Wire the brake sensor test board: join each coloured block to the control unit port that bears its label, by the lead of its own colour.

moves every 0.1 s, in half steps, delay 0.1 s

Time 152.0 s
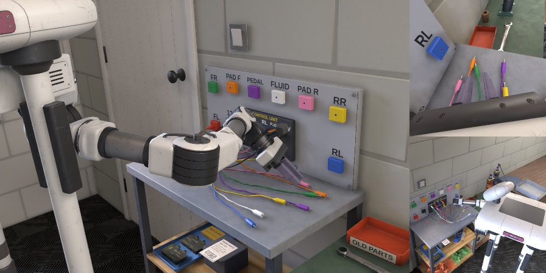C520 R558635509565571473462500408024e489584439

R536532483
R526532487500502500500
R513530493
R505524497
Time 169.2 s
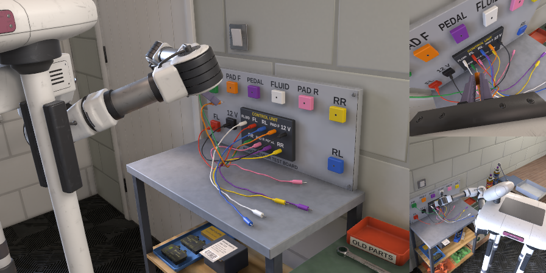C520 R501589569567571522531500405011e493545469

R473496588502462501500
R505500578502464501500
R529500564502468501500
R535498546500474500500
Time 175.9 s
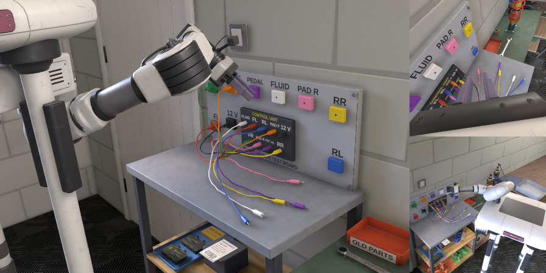C520 R528577531569571484477500403023e487539449

R532568428500532500500
R531574438500530500500
R530580450499526502500
R529582457499522502500
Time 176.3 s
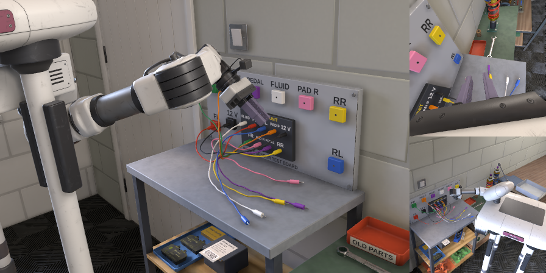C520 R536593514562571467452500412023e487545444

R526584464500520500500e506512505
R526586467500518500500e507510508
R526584467500518500500e509526507
R526588467500518500500
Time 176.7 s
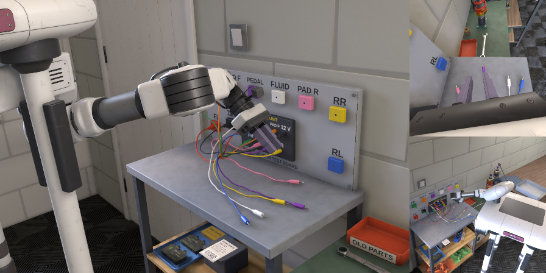C520 R542611507556571458440500420023e489549444

R526586467500518500500
R524580470500516500500
R519564477500514500500
R512544484500510500500
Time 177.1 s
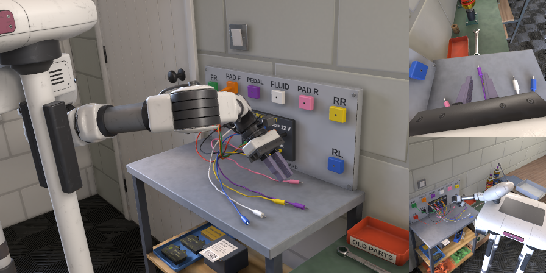C520 R547628500551571451430500428023e491559445

R506522492
hold
hold
hold
R508508493500496500500
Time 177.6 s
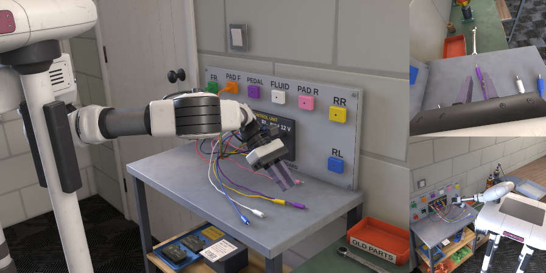C520 R548632498549571449428500430023e492563446

R514516486500494500500
R520526478500490500500
R524532476501488498500
R519534479500490500500
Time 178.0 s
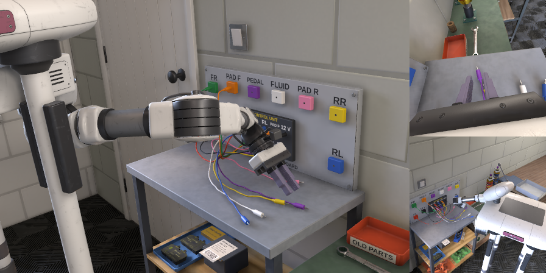C520 R551635496551571451431500428023e491564444

R512532489500494500500
R504528495
R501522498
R500512500
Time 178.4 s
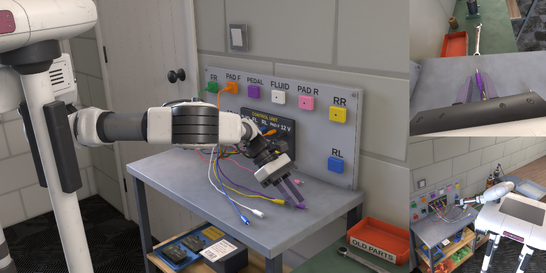C520 R554642493553571454435500424023e491567441

hold
hold
R499502502500500500476
R498502503
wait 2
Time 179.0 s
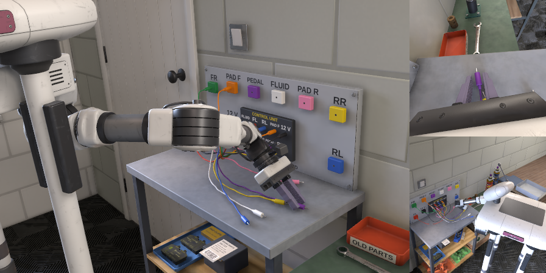C520 R554643493554570454435500424023e491568441

hold
hold
hold
hold
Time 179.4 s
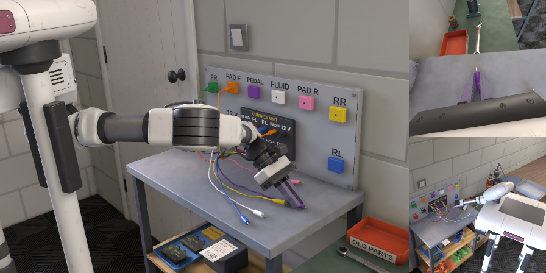C520 R554643493554570454435500424011e491568442

hold
R497484500
R496464505499496502500
R492438519500488500500
R487422536500478500500
R483412548500472500500
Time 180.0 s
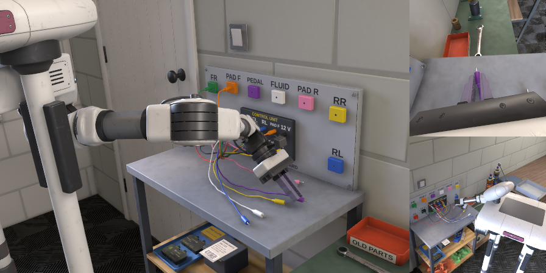C520 R553637495555571456438500422011e490564441

R479408555500468500500
R477408561500464500500
R475410564500464500500
R469416568502462501500
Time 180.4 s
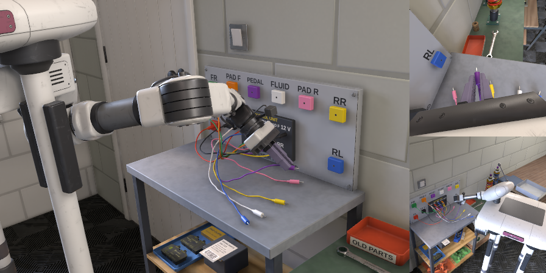C520 R548618506564571470457500410011e487552439

R461426571502462501500e491478495
R456438575500462500500e500500497
R451448578500462500500e503502502
R444460580500460500500e503492512
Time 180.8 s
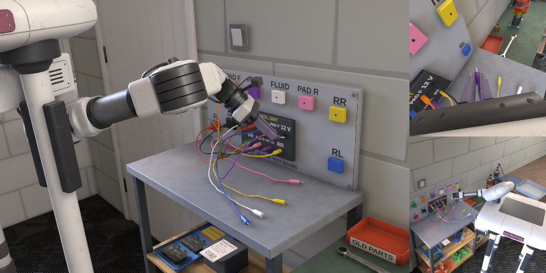C520 R540602521569571488483500401011e485546439

R438466584501460498500e503486518
R436472584500460500500
R436474584502460501500
R436474584502462501500
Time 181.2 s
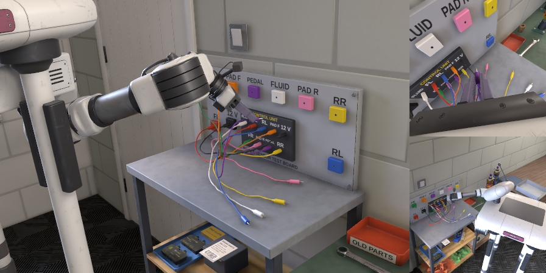C520 R527594538570571508512500401011e486544442

R438474584500462500500
R451476584500460500500
R468482582500460500500
R497486574502464501500
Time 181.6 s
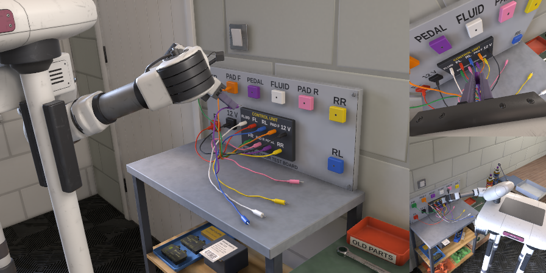C520 R516590553566571525536499407011e488543449

R520492565502468501500
R531496548503476500500
R528500530501484498500
R516500512
